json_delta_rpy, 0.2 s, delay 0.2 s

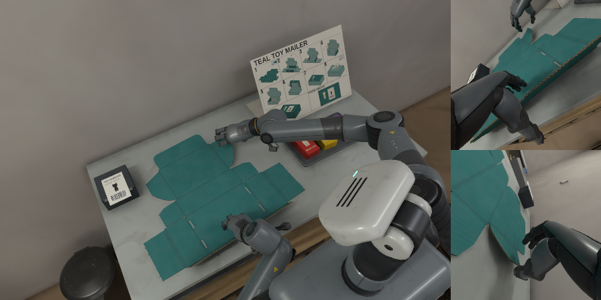R 722 -146 64, 58 3 -81, 24 95 21, 52, tips 17 13 124, 27 81 125, 6 81 125, -16 82 121. L 380 22 44, -3 6 -100, -100 1 3, 96, tips 17 13 122, 29 -107 123, 6 -107 125, -18 -107 121. Base. Camera -2 252 1074, 54 -28 -79, -54 -84 -7

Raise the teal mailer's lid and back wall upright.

{"right": {"position": {"x": 0.4, "y": 0.0, "z": -0.5}, "grip": 0.55}, "left": {"position": {"x": -0.6, "y": -0.3, "z": -9.3}}}
